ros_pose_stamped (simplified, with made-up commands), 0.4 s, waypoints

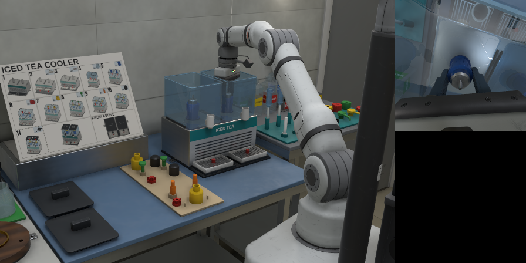R 668 -326 190, -2 0 -100, -19 98 0, 44. Camera -405 960 691, 64 -68 -35, -72 -69 2
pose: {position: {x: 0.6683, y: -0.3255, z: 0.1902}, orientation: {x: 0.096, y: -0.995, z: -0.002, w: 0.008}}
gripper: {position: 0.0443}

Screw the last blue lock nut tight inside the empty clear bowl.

pose: {position: {x: 0.6662, y: -0.3238, z: 0.1909}, orientation: {x: 0.064, y: -0.998, z: 0.008, w: 0.007}}
gripper: {position: 0.0347}
